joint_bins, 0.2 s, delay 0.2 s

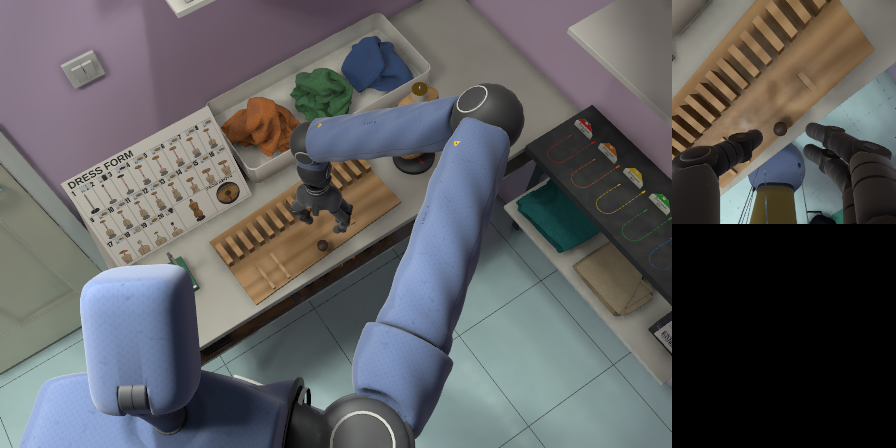R joints 95 16 -127 101 -55 -2 -97, 702 -33 138, 0 -1 -100, -2 -100 1, 54, tips 0 -39 177, 15 37 178, -15 37 178. Torso joints 913. Base. Camera -58 -271 1668, 44 12 -89, 16 -99 -5

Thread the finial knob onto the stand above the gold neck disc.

126 126 128 126 127 127 126 90 128 128 128 128 128 128 128 128 128 128 128 128 128
